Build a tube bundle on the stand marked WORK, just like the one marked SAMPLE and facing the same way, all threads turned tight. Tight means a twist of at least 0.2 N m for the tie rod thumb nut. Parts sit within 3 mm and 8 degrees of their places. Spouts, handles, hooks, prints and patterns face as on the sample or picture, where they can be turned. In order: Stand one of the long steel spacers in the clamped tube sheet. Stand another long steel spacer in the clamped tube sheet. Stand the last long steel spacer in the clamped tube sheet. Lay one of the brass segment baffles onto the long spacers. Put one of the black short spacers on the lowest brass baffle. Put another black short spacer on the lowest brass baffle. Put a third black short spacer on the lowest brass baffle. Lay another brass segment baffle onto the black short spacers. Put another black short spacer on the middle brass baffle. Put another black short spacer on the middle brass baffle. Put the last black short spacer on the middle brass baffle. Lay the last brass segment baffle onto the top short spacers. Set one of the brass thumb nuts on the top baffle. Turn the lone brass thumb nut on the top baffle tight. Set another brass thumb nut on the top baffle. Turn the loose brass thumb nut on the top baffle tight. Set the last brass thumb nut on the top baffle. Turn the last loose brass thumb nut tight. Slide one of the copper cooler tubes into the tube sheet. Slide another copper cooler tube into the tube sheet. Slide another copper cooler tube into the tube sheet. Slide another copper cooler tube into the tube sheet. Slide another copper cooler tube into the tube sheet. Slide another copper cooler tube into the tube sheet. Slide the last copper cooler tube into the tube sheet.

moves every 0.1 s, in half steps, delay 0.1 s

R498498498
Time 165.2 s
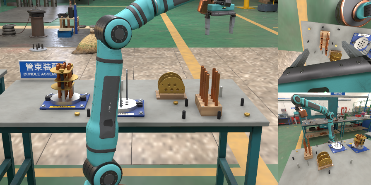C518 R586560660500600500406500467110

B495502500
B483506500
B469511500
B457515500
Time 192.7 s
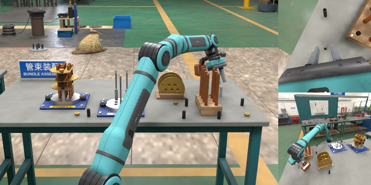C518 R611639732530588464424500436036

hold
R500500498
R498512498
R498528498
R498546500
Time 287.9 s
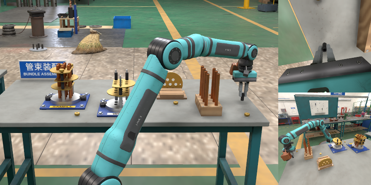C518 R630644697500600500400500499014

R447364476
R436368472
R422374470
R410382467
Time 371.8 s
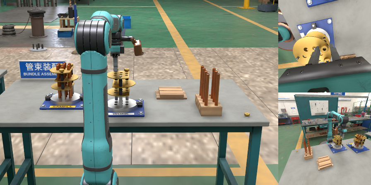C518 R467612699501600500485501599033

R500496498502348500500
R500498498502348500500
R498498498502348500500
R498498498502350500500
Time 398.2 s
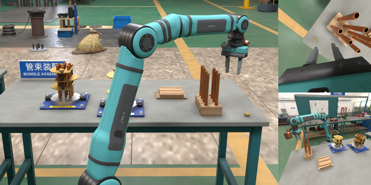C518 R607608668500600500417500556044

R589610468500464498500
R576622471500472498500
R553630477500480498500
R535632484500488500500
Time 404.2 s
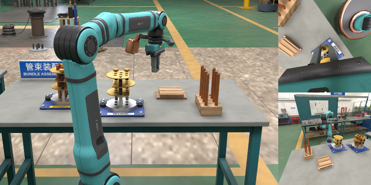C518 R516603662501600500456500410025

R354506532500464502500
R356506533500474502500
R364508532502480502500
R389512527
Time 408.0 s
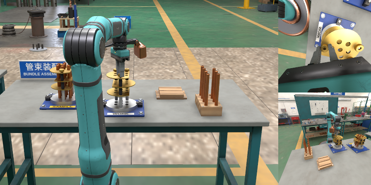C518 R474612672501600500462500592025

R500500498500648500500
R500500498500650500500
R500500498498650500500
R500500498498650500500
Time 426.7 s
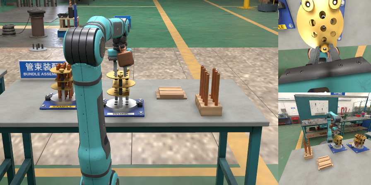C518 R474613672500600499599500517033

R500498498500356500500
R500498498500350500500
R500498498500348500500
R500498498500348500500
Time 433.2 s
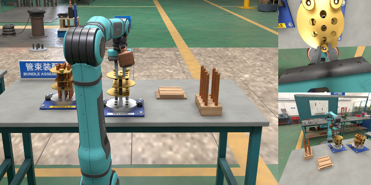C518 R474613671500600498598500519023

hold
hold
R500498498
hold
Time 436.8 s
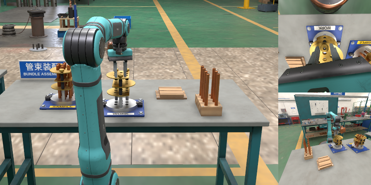C518 R474613672500600501405501468033

R498498498500354502500
R500498498500368502500
R500498498500408500500
R500498498500450500500
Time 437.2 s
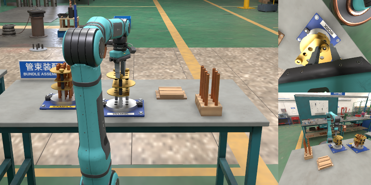C518 R474613672499600501456500410033

hold
R500498498500494500467
hold
hold
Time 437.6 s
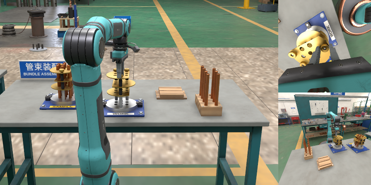C518 R474613672499600500476500403025

hold
R500498500500514500500
R500498500500552500500
R500498500500592500500
R500498500500620500500
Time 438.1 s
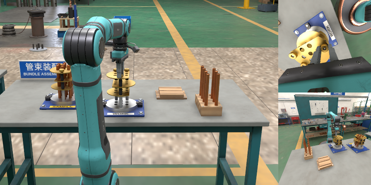C518 R474613672499600501469500405025

R500498500500634500500
R500498500500638500500
R500498500500640500500
R500498498500642500500
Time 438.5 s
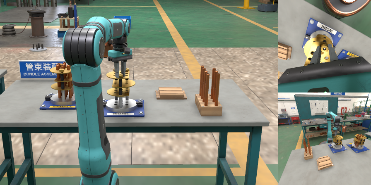C518 R474613672499600501422500438025

R500498498500642500500
R500498498500642498500
R500498498500640498500
R500498498500640498500
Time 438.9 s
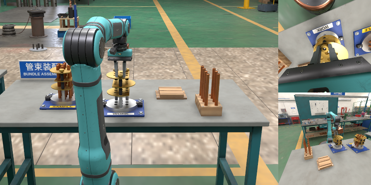C518 R474613672500600501402500520025

R500498498500640498500
R500498498500640498500
R500498498500632500500
R500498498500604500500
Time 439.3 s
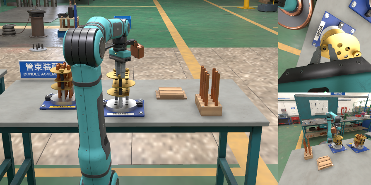C518 R474613672501600501443500582025

R500498498500574500500
R500498498500552500500
R500498500500542500500
R500498500500532500500
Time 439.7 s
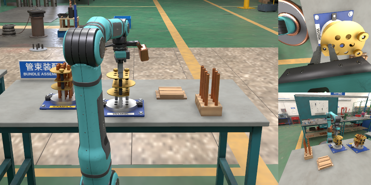C518 R474613672501600500488500599025

R500498500500524500500
R498498500500518500500
R498498500500514500500
R500498500500514500500
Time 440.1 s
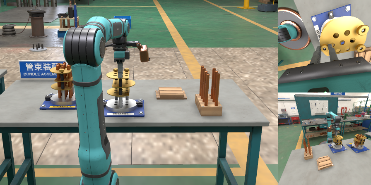C518 R474613672501600499504501600025

R500498500500512500500
R500498500500512500500
R500498500500512500500
R500498500500514500500
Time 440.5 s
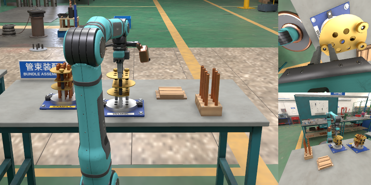C518 R474613672501600499510501599025

R500498500502514500500
R500498500502512500500
R500498500502514500500
R500498500500522500500
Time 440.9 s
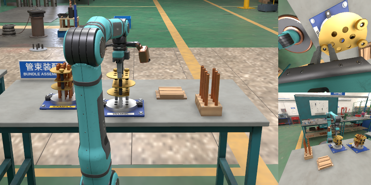C518 R474613672501600499517501599024

R500498498500530500500
R500498498500534500500
R500498498500536500500
R500498498500538500500
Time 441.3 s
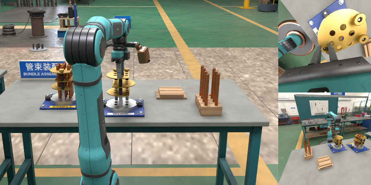C518 R474613672501600499531501595024

R500498498500498500500
hold
R500498498500484500500
hold
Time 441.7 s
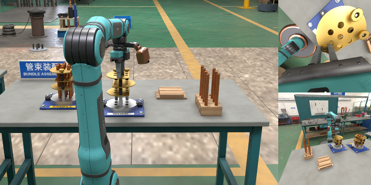C518 R474613672501600499538501592023

hold
R500498498500504500500
R500498498500510500500
R500498498500516500500
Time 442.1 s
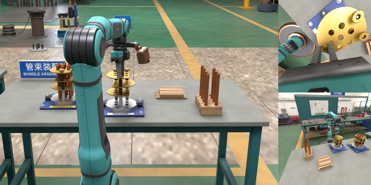C518 R474613672501600499536501593023

R500498498500520500500
R500498498500518500500
R500498498500516500511
R500498498500512500500
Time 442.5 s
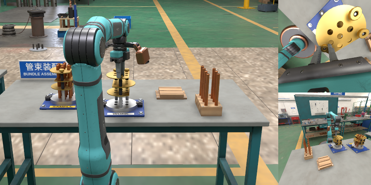C518 R474613672501600499544501590025

hold
hold
hold
hold
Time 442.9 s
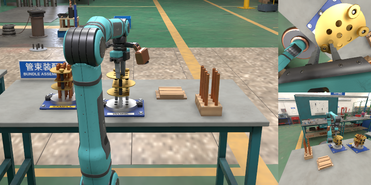C518 R474613672501600499547501588034

R500478498
R508460499
R539444507
R574440518500500500496
R607450526
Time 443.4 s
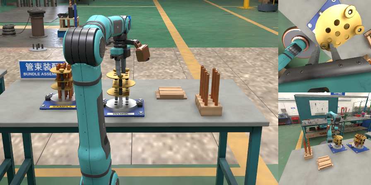C518 R475610672501600499547501588034

R627460527
R637474527
R642482526
R644492526
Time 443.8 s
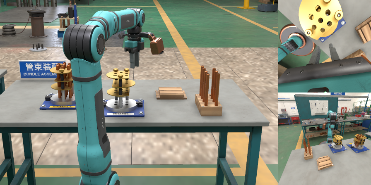C518 R494602676500600499547501588030

R646496527
R646498527
R646500527502502498500
R644502526
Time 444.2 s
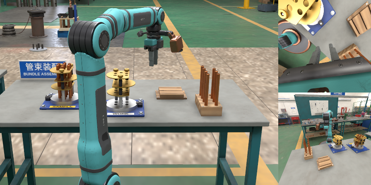C518 R517601681500600499547501588030

R644504524
R644504524
R644504524502500500500
R644502526
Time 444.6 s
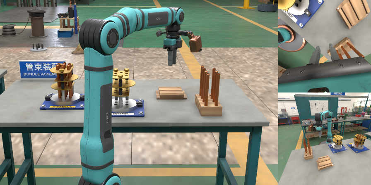C518 R540602685500600499548501588030

R642502526
R640500526
R632500524
R609502518
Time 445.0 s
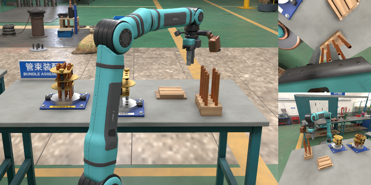C518 R562602690499600500548500588030

R579506512
R546506506
hold
hold
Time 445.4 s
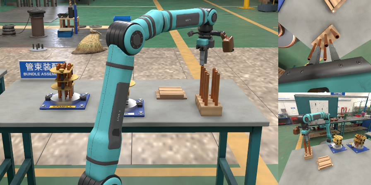C518 R577603693499600500548500588030

hold
hold
R498510498
R498522498
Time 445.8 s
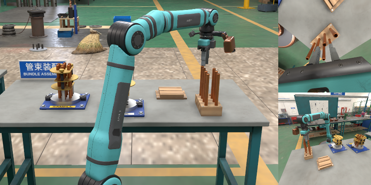C518 R578604693500600500548500588030

R498536498
R498542498
R498536498
R498526498
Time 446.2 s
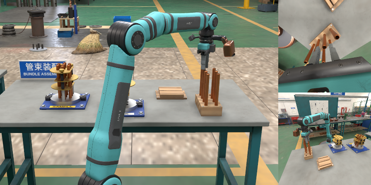C518 R578609693500600500548500588030

hold
hold
hold
R498498498500500500470
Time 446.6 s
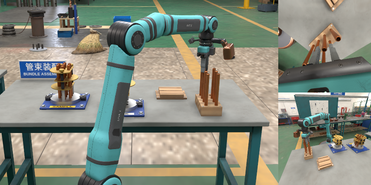C518 R578612693500600500548500588030

hold
hold
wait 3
R498476498
R498452498
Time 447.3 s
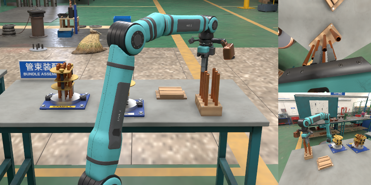C518 R578612693500600500548500588015

R496414497
R489386496
R457382492
R421392490
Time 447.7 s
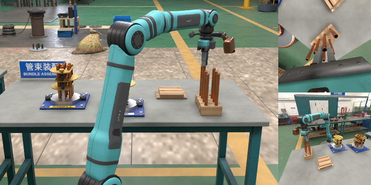C518 R578602693500600500548500588015

R388408488
R372422487502502500500
R364432487
R360438489
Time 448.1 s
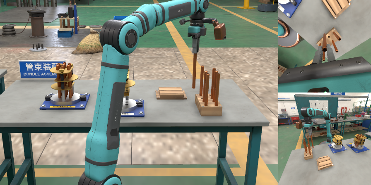C518 R563587692500600500548500588015

R358442488
R356446488
R355450490
R354452490
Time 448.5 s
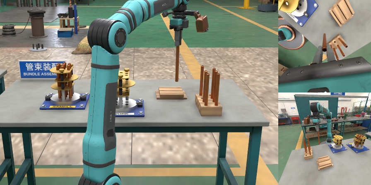C518 R544579691500600500549500587015

R354454490
R353456491
R351456491
R351458491
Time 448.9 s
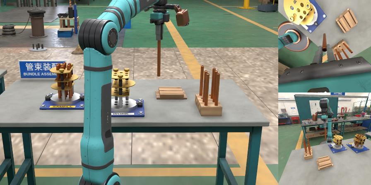C518 R518571689500600500549499587015

R351462491
R351466491
R351472491
R357482492
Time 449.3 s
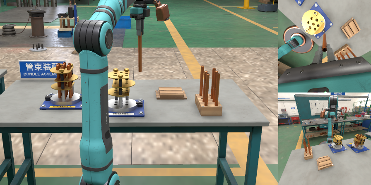C518 R495565688500600501549499587015

R384498491
R418514493
R454516496
hold
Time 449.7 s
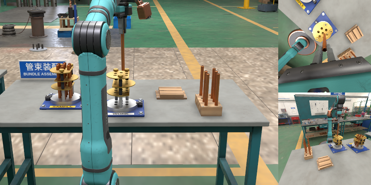C518 R475564687500600501549499587015

hold
R496500497
hold
hold
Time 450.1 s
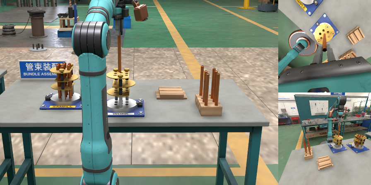C518 R473566687500600501549500587015

hold
R503498494
R506500491
R508502487
R508504489
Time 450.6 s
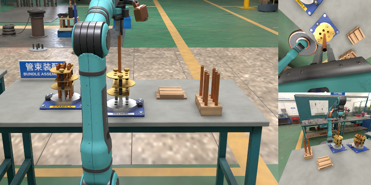C518 R473566687500600501549500587015

R505506493
R503510496
R501512496
R501512496
